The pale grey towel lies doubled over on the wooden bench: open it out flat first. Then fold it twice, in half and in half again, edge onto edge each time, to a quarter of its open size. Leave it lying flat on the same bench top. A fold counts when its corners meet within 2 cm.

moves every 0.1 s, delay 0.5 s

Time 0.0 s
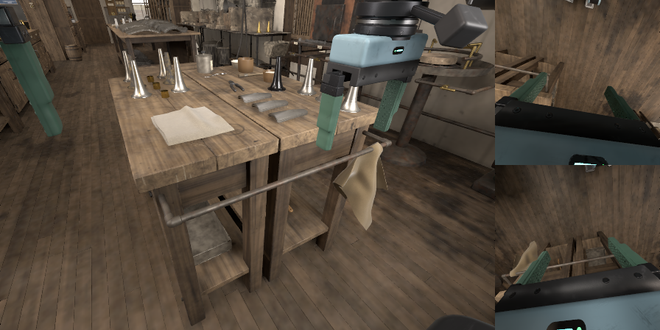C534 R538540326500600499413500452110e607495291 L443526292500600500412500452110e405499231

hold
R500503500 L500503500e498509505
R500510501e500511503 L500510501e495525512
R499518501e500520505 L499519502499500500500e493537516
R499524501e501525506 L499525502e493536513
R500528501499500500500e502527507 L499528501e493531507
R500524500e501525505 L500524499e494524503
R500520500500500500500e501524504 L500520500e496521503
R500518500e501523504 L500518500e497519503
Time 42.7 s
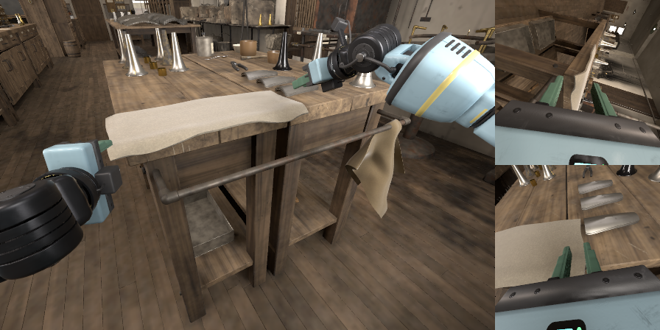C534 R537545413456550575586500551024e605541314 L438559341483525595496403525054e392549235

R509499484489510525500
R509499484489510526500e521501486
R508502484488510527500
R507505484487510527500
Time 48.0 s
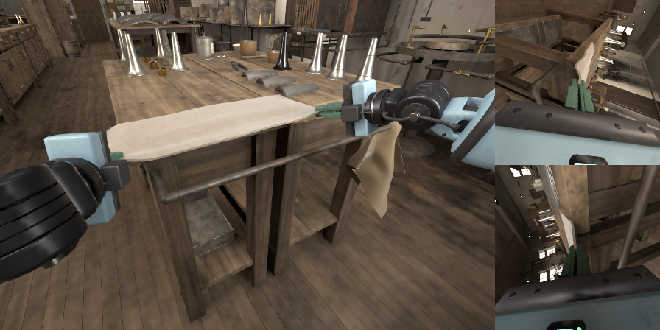C534 R546554391439532572521595476003e629547294 L446554335484532593495405532003e394551238

R487485529488506491500 L485485529485500497500e524476516
R486492531488507491500 L484492530486501498500
R486498531489507492500 L484498530487501498500
R487506530491506493500 L484507529488500498500
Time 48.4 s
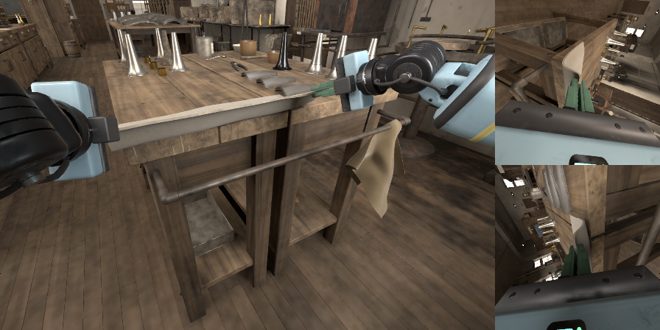C534 R543543398446543573526590466003e622545302 L443543342485543589493410542003e397543240

R489512529493506495500 L486513528491500499500
R491518526495505496500 L487519525494500499500
R492524523497504497500 L488525522495499500500
R495523517498503498500 L491525516
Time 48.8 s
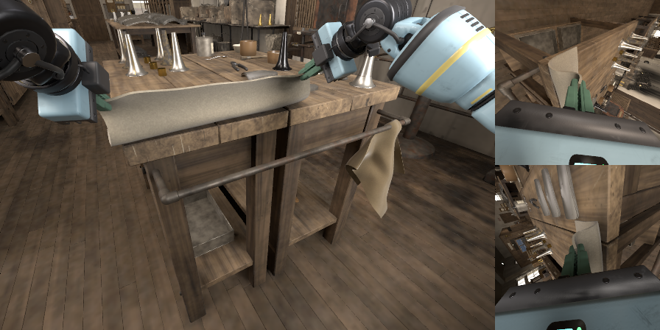C534 R536538410458562566533578447003e601538315 L437537354488562578490421561003e407532247

R498517511 L495519510498499501500
R499508505 L496511504
L497504501
R501501500
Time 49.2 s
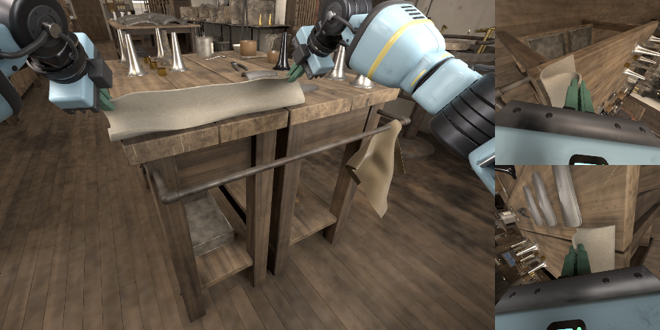C534 R531545422467572561534570437003e580533322 L431544366491571570489430570003e422529255

hold
hold
hold
hold
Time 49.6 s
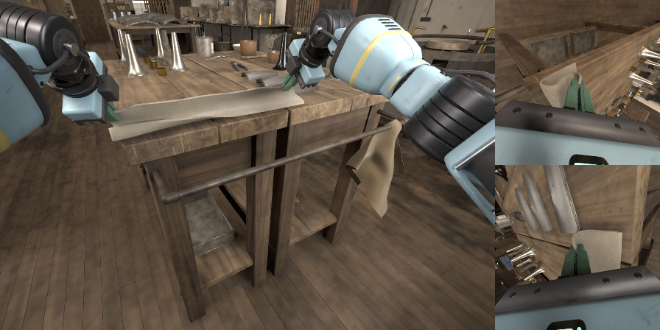C534 R529551426468573561534569436003e571534323 L430550370490573568489431572003e430531258

hold
L501501496
L503501491
L504502489
L504502490
L502502494499500500500
hold
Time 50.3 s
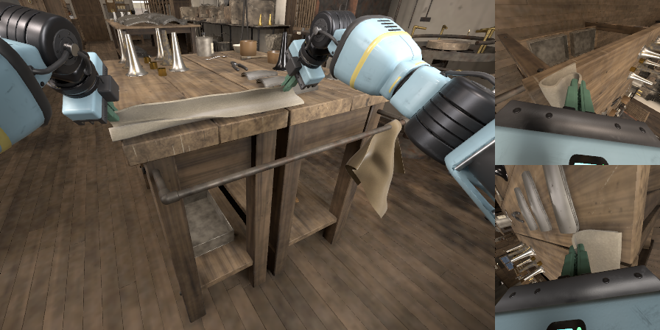C534 R529551426468573561534569436003e572534323 L430550370490573568489431572003e431531259

hold
L499501499
hold
hold
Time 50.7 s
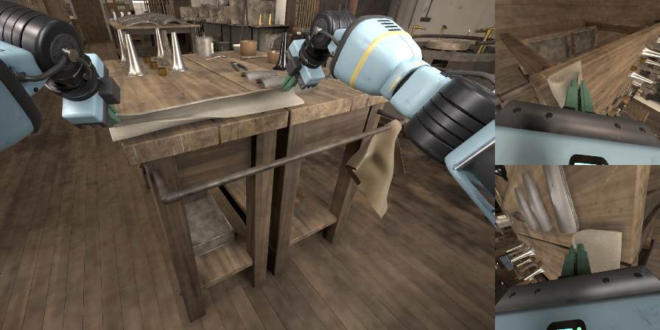C534 R529551426468573561534569436003e572534323 L432550366490572568489431572003e423533256

R501496498 L499495496501500501500
R501492495 L500488492503500501500
R501488491501500500500 L501482487505499501500
R501486489502500501500 L502478484507499501500
R501487487503500501500 L504480480507500501500
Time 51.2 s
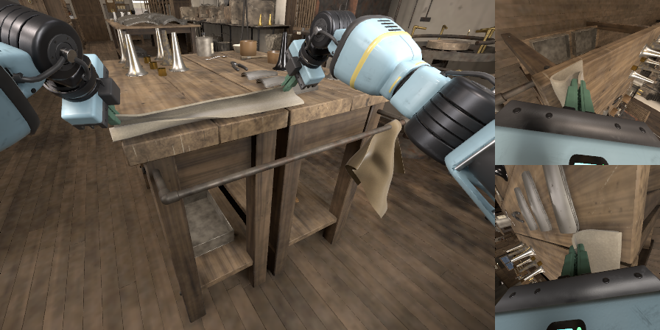C534 R529551426468573561534569436003e572534323 L432550366490573568489431572003e423533256

R500489486503500502500 L505484477507500501500
R500491486503500502500 L506488475507500502500
R500492486503500502500 L507490474507499502500
R500493487 L507492475506499501500
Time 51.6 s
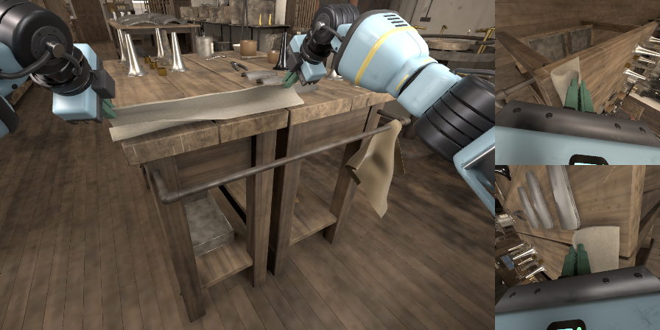C534 R529548423468572562534570437003e575533323 L433544362489568572489427567003e417532254

R500494488502500501500 L506494479505500501500
R501496491502500501500 L503502486504500501500
R502498493 L501510492
R502499494501501501500 L500514496501500500500
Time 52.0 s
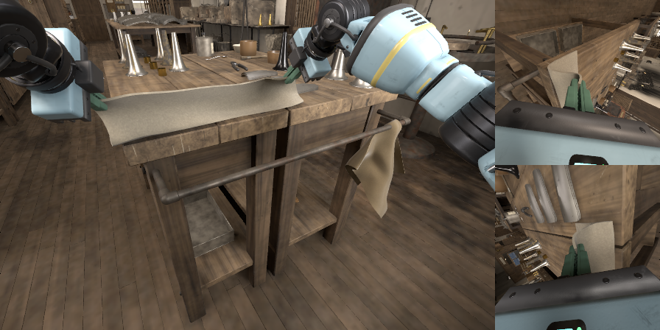C534 R529543417466568565532574440003e584535321 L436537352488560579491420559003e407532247

R502499495 L498513498
R501499499 L493507506498500500500e501499501
R499500504 L489501516496500500500e508493506
R498502509499500499500 L488500522494500499500
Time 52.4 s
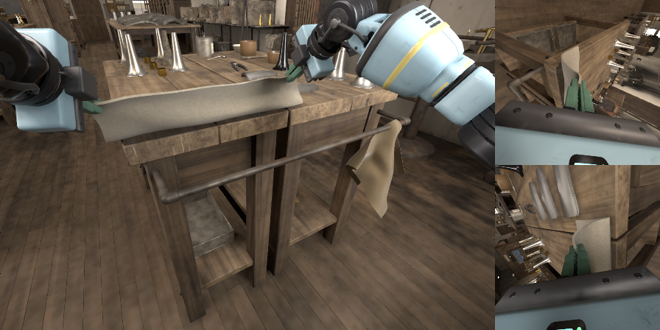C534 R529541413465565567531576442003e590536320 L438536344488554583492416553003e400534243

R498504511498500498500 L487502524493499499500
R497507513497500498500 L487506525492499499500
R496510516497501498500 L489510525492500499500
R496514517496501498500 L491515523493500499500
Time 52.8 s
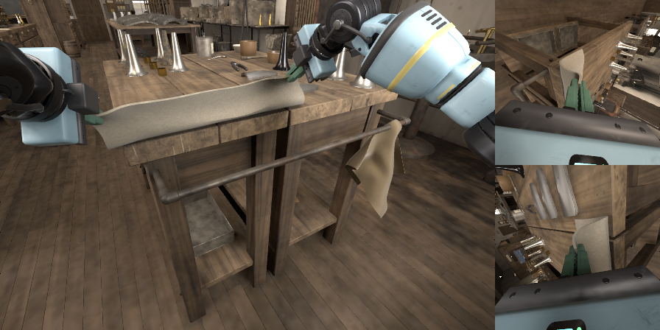C534 R530540412465565568530576443003e592536319 L436540346488556582491417555003e399536242

R497517517496501497500 L493519520494500499500
R499517514497500497500 L495518516495500499500
R500513510498500498500 L497514511496500500500
R500507505 L499508505
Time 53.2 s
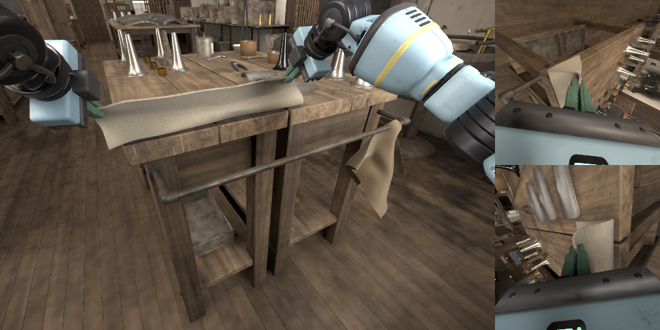C534 R528543417466568565532573440003e586535321 L431542356489565575490424564003e407534248

R500502502
hold
R501500500 L499500500
hold
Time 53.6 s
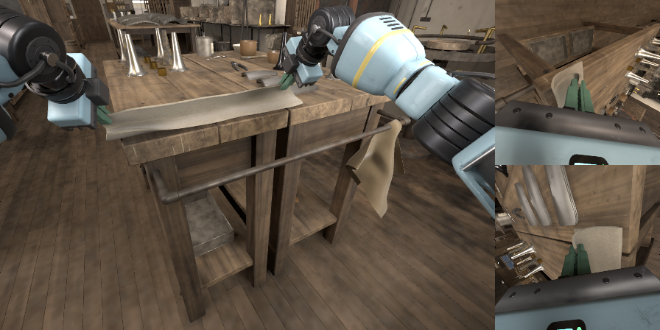C534 R527550423468572561534569436003e575534323 L429550364490571570489430570003e417534254

hold
hold
L502501496
L505502492
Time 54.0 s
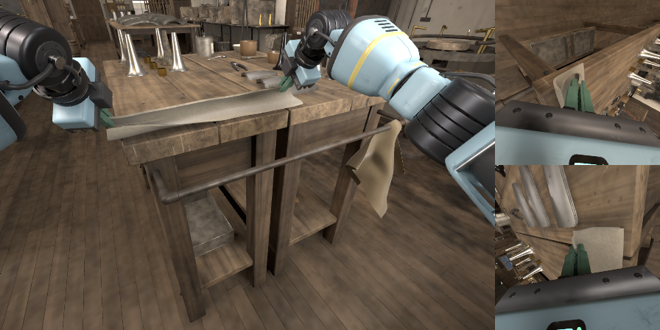C534 R527551424468573561534569436003e572534323 L429551365490572569489430571003e419534255

L507504488
L509505485
L509505486
L508504488
L505502493
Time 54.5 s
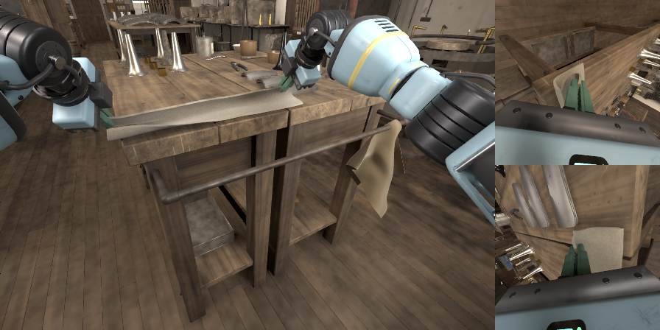C534 R527551424468573561534569436003e572534323 L429551365490571569489430571003e419534255

L500500499
L495497506
L491494512
L490494515
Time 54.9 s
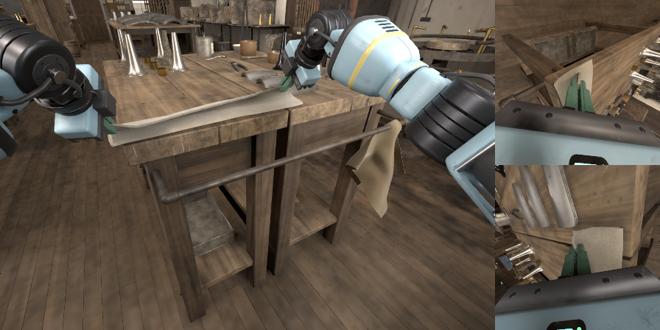C534 R527551424468573561534569436003e572534323 L433553359490571569489430570003e413536252

L490496515
L491498513
L493499509
L496499505
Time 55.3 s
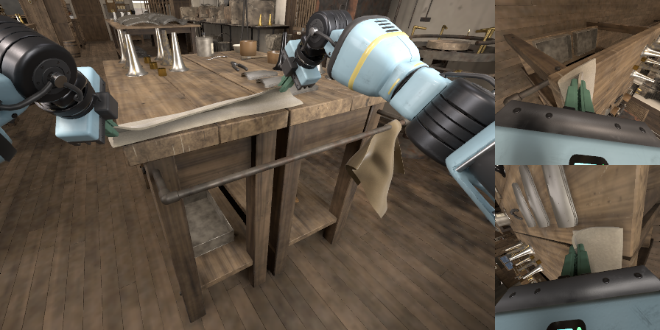C534 R527551424468573561534569436003e572534323 L433553359490572569489430571003e413536252

hold
hold
hold
hold
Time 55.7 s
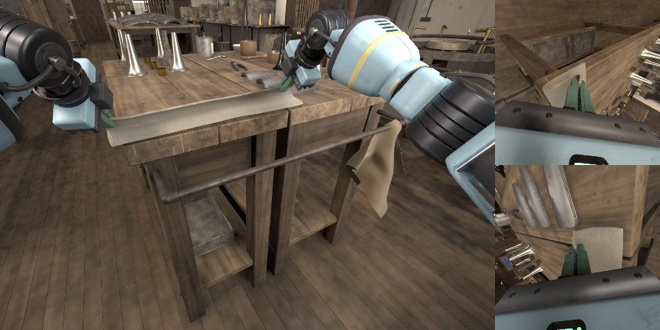C534 R527551424468573561534569436003e572534323 L429551365490572569489430571003e419534255

R497500497 L495500497
R493500494 L491500494
R490500493 L489500492
R491501493 L490500492
R499501498 L498500498
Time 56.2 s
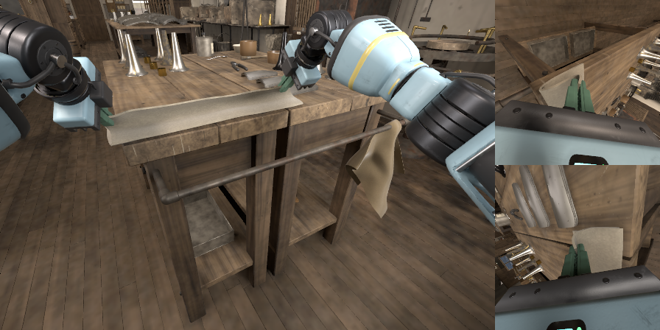C534 R527551424468573561534569436003e572534323 L428551366490572569489430571003e421534256

R507500504 L507500504
R511499507 L511500507
R510499507 L509500506
R506499504 L505500503
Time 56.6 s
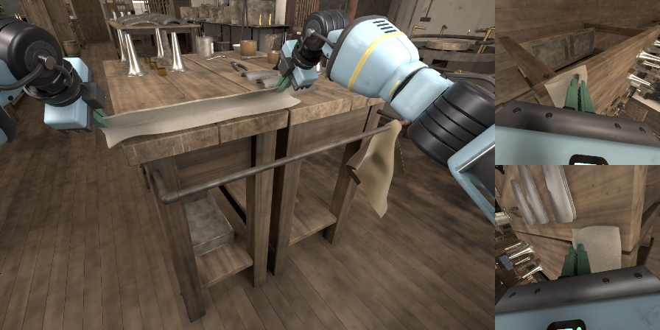C534 R524551422468573561534569436003e573535323 L426551364490571569489430571003e417535254

L501500501
hold
hold
R499500500 L496500502
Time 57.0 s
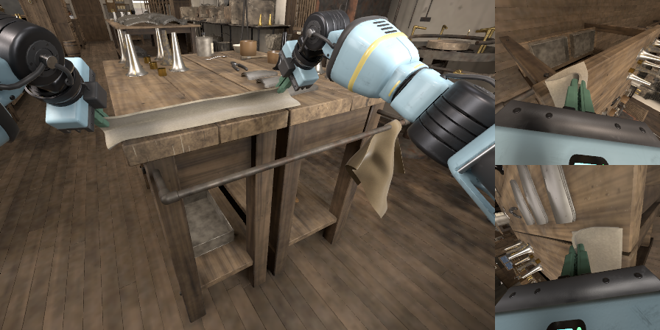C534 R526551423468573561534569436003e573535323 L427551365490572569489430571003e419534255

R497500500500500500521 L493500504500499500521
R496500500 L493500505
R496500500 L493499505501500500500
R497499500501500500500
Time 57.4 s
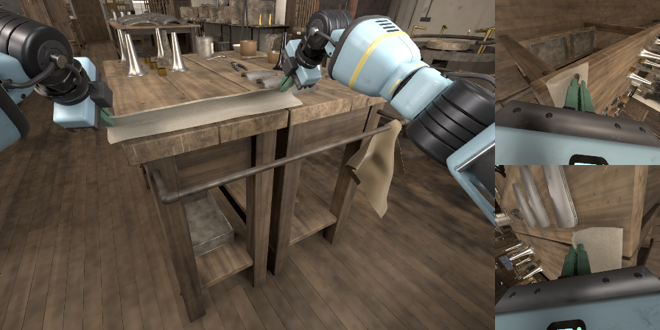C534 R527551424468573561534569436003e573535323 L429551366490572569489430571003e421534255

R499499501501500501500 L499499502501500501500
R499497502502500502500 L500496502503500501500
R498492502504500502500 L499491503504500501500
R498483502507500503500 L497483503507500501500
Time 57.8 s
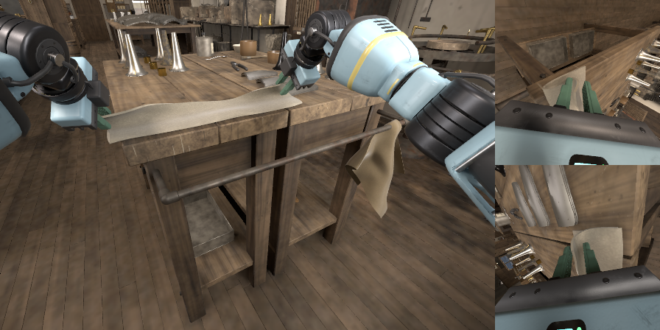C534 R526551424468573561534569436024e572535323 L426551368489571569489430571024e422534256

R498476503508500504500 L498476504509500501500
R498476502507500504500 L498477502508500501500
R498482501505500503500 L499482501506500501500
R500491501503500502500 L499490501
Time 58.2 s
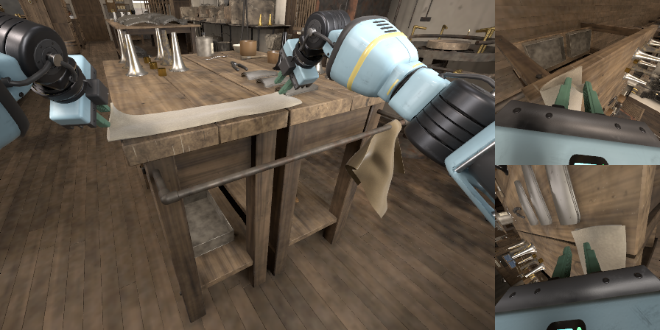C534 R525550425467571563533571438024e572535323 L425550369489569572489428568024e422533256

R500496500 L500497501501500500500
hold
R500500500
hold
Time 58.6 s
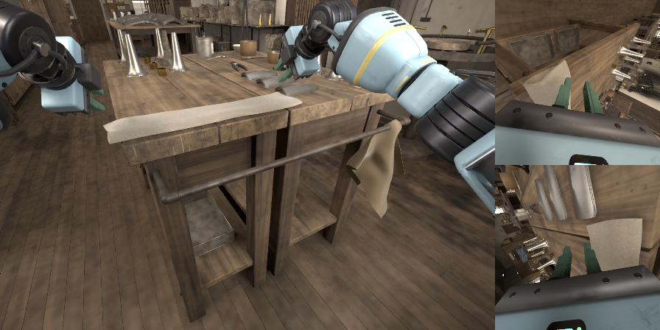C534 R524541426464562570529579445024e575534323 L425541370488560579490420559024e420532255

hold
Re497507501
Re495510502
R499501500e494510502
Re493510502
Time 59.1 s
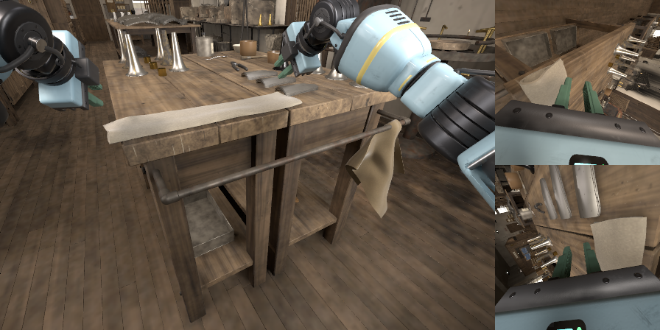C534 R524539426463560571528580447024e576534322 L425539370488559580491419558024e419531254

R500499500e492509502
Re492509501
Re492509501
R500500500e492509501
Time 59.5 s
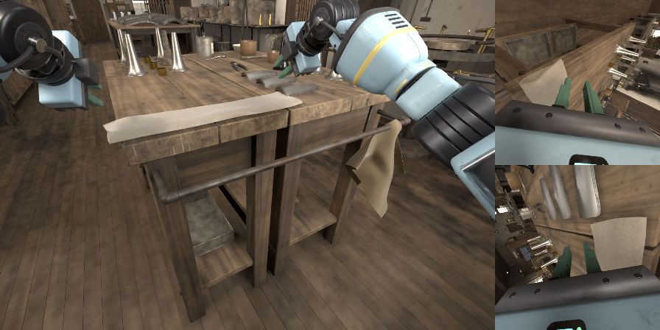C534 R524539426463560571528580447024e575536323 L425539370488559580491419558024e419531254

Re491509501
R500499500501500500530e491508502 L500499499
R497498497502499498500e496508500 L497497494
R494496492504497495500e502507500 L493495488
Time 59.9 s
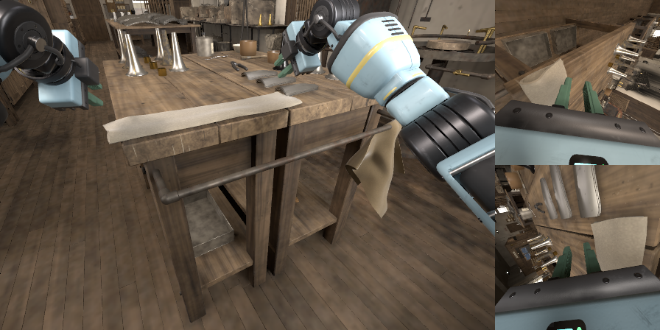C534 R524539426463560571528580447024e572540324 L425539370488559580491419558024e419531254

R488492485508494491500 L488491478501500500500
R483488477511491488500 L483486468
R479488472512489485500 L479484461e461495471
R477487472513488484500 L478482459500500500500e464495470
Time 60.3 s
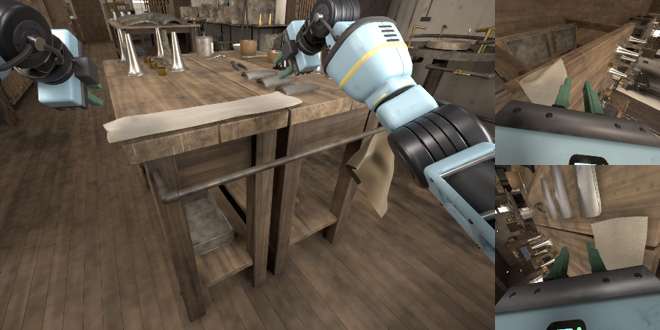C534 R524539425463560571529580448041e568544324 L425538370488559580491419558024e419531254

R476488471514488483500 L479483460e468497469
R473490470514488482500 L479487461500500500500
R469492469513489480500 L480490463
R466498468513490478500 L481496465
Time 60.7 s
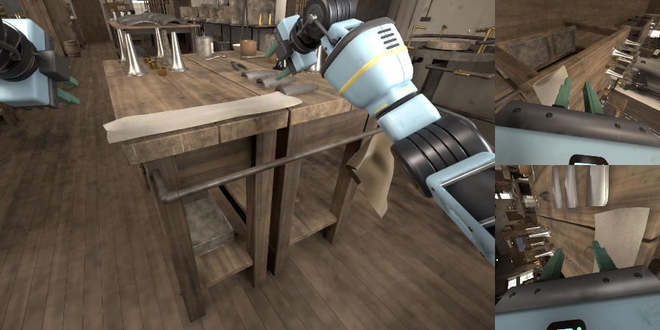C534 R518535418464556575546580462054e571548324 L418534359488558581491418557024e407532248

R463499469513490477500 L481498467
R463499468513490477500 L481498467
R462499467513490477500 L481498467
R462499467513490477500 L482498467
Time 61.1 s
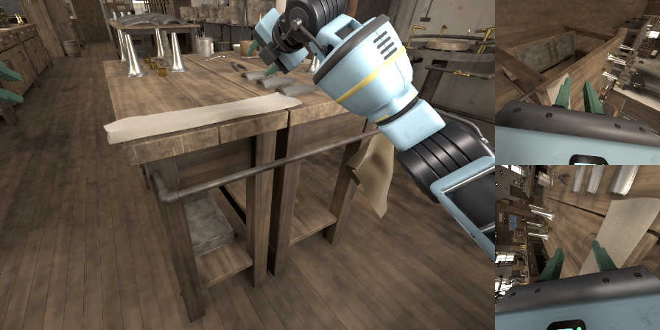C534 R507530405465549579571569488054e574550324 L409528342487557581491418556024e392531234

R462499468513490477500 L482498467
R463500468514491477500 L482498468e487501469
R462503469513492477500 L483498470
R461506470512493478500 L484499473
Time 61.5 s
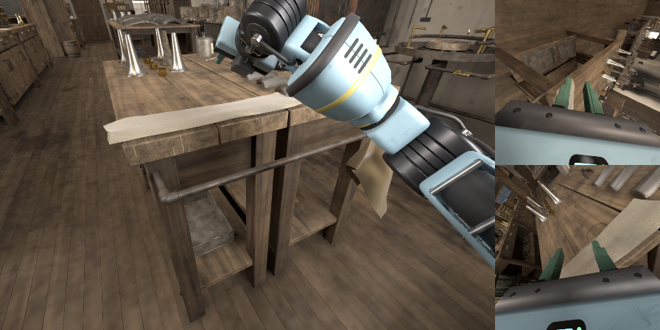C534 R491530391469545584591540512054e569548324 L401526327487557581491418556024e383533222

R461508471511495478500e468486494 L485499476
R462511472511496478500 L487500478
R462510472511496479500 L487500479
R461512472510496480500 L487501479
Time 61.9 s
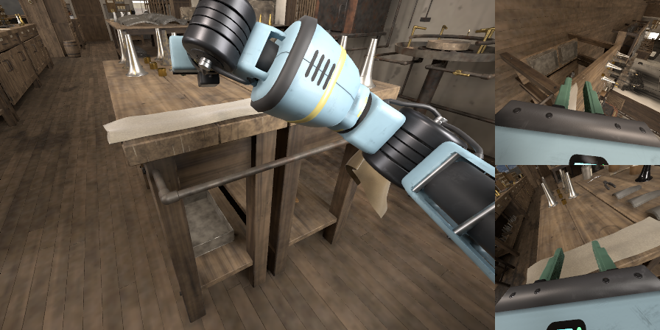C534 R475529377471538588595502530054e559544324 L393525313487557581491418556024e376534208

R461511472510497479500 L486500479
R462511473511497479500 L487500479
R463513476511496479500 L488500481
R466516480511497479500 L489500483
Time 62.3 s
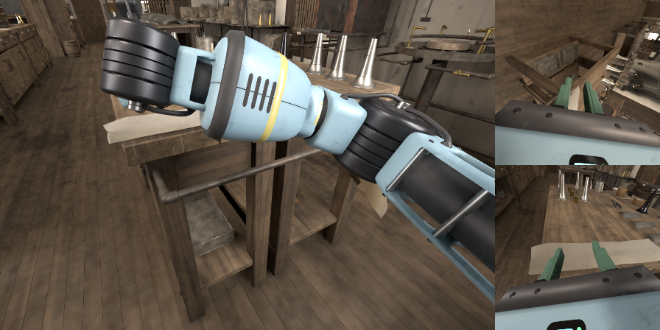C534 R457533365476532592587465535054e545539322 L386525302487557581491418556024e373536198

R472521490511498478500 L492500488
R478528500510499478500 L496500493
R482533508510500478500
R485533511510500479500e480508485
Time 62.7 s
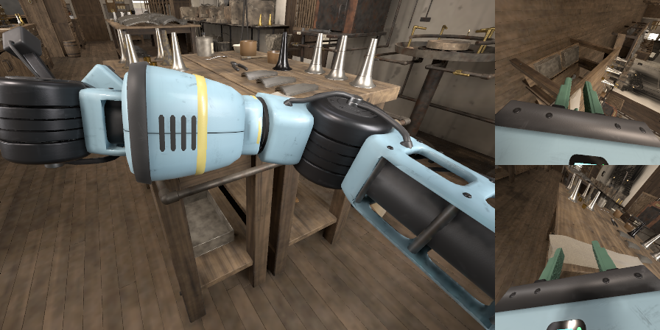C534 R440538353480525595569435532054e528536315 L380525293487557581491418557024e371537188

R489527510508500484500e483502486
R493518507505500489500e488499489
R497508503502500495500e493498494 L500500500
R499503501
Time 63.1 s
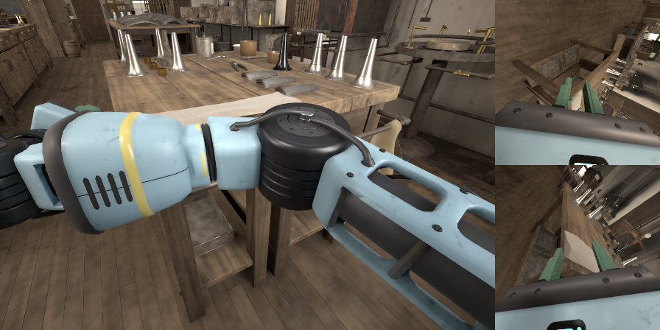C534 R429548350484516598542412521054e515537307 L377525289487557581491418557024e371538183

R500500501500500500500
hold
hold
R501501503
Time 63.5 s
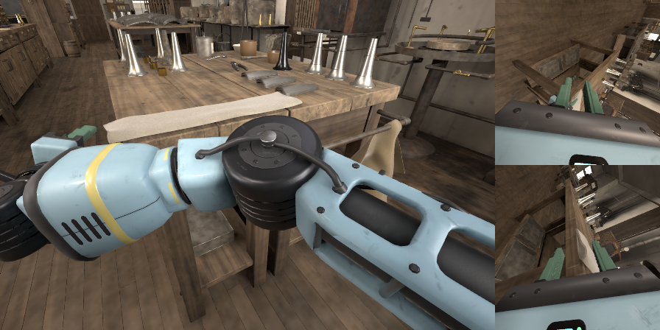C534 R424559354487508599521403511054e507539301 L378525289487557581491418557024e371538183

R502501507e502497501
R504500514e502492501
R505499519499500500500e503492502
R505500523e503492501
R506500523e503492501
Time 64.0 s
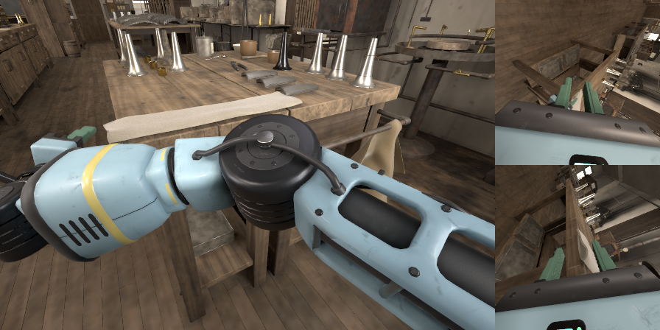C534 R424559354487508599521403511054e507538301 L377525289487557581491418557024e371538183

R505499519e502494501
R504498515500500500460e501495500
R502499509499500500460
R501498503499500500460
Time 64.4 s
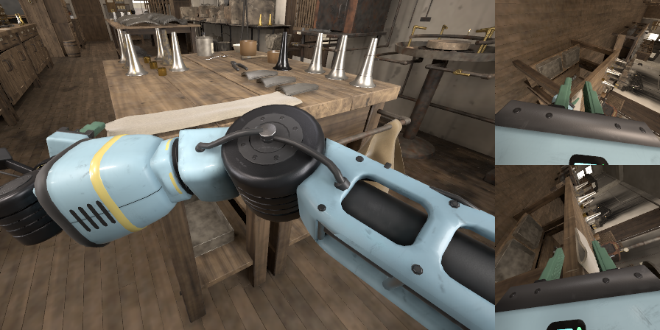C534 R426559361488509599521403511054e508536301 L377525289487557581491418557024e371538183

R500499501
R500498500
R500499500500500500460
R500499500501500500465
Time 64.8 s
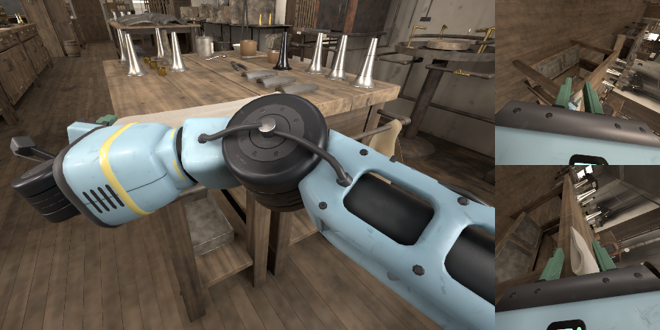C534 R428558369487509599521403511054e508534301 L377525289487557581491418557024e371538183

hold
R500499500500500500500
hold
hold
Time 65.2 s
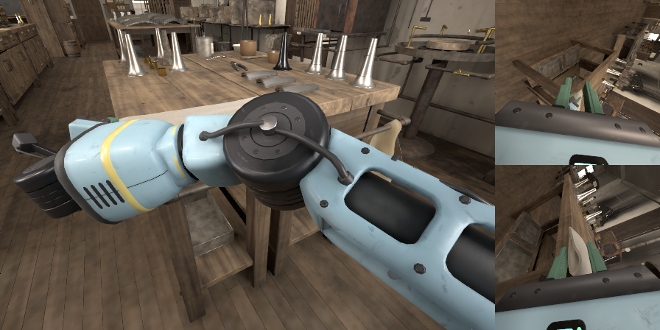C534 R428558369487510599521403512028e509533301 L377525289487557581491418557024e371538183

R500501500
hold
hold
hold
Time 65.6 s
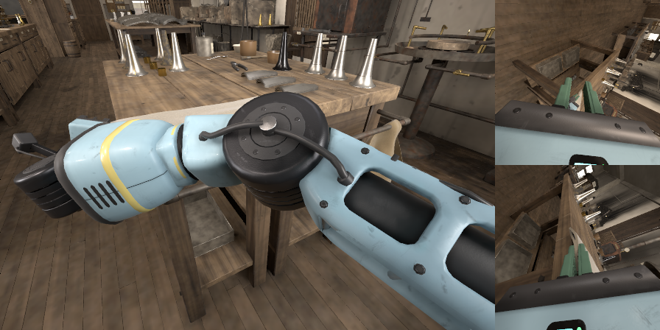C534 R428558369487509599521403512005e508533301 L377525289487557581491418557024e371538183

R500494500
R500485500499500502500
R500473500498500503500
R500464500497500504500
R500458500497500506500
R500455500497500507500
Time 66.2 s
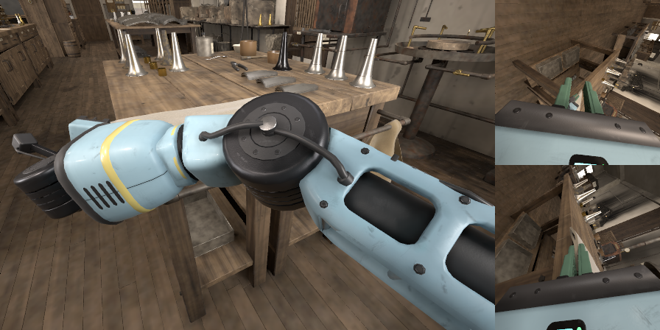C534 R428558369487509599521403512005e508533301 L377525289487557581491418557024e371538183

R501454500497500507500
R502454501496500507500
R506455504495500508500
R511458506495500509500
